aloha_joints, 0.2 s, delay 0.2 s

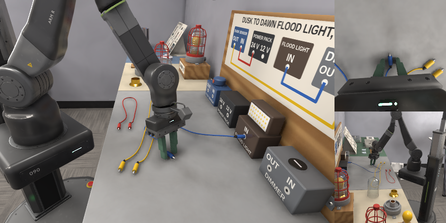R joints -41 39 110 -22 25 70, 447 205 794, 21 -4 -98, -17 -99 0, 30. Torso joints 386. Base. Camera 705 -166 1178, -52 71 -48, 79 62 5
[-0.708, 0.675, 1.916, -0.388, 0.444, 1.219, 0.28, 0.386, 0.000, 0.000, 0.000]

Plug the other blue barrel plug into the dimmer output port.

[-0.709, 0.674, 1.915, -0.387, 0.447, 1.218, 0.00, 0.386, 0.000, 0.000, 0.000]
